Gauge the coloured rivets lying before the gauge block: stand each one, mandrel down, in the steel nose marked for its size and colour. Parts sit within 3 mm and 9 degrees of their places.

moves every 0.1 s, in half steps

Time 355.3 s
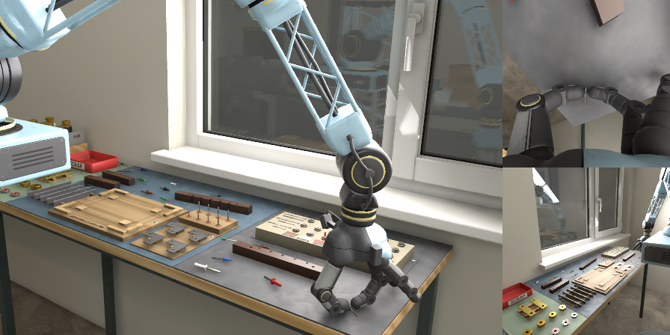C516 R550626462501600505591497541005t500484657i530625657m500513660r470625657e479464457

Rt500503500m500495500
Rt500503500m500495500
Rt500499500m500499499
Rt500501499i500497503m500497498r500497503
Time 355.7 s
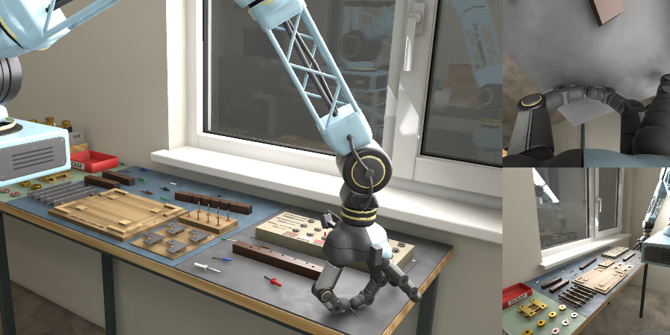C516 R550626462501600505591497541001t500485657i530625657m500509660r470625657e479464457

Ri500493506r500493506
Rt500502499i500493506m500496498r500493506
Ri500494505r500495504
R500496500i500494504r500495504
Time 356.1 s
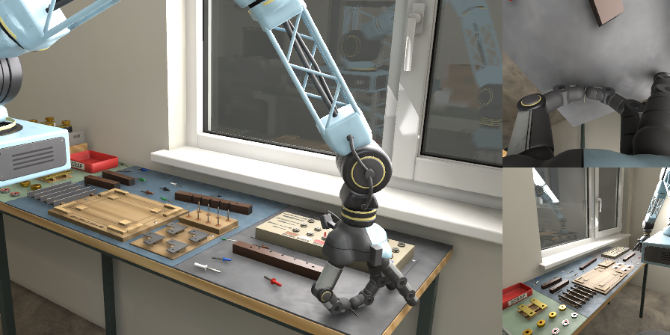C516 R550626462501600505591497541000t500486657i530618663m500509659r470618663e479465457

R500488500r500495504
R500478500i500496503r500495503
R500472500t500502500i500492505r500496503
R500480500t500501500i500493504m500499500r500497502
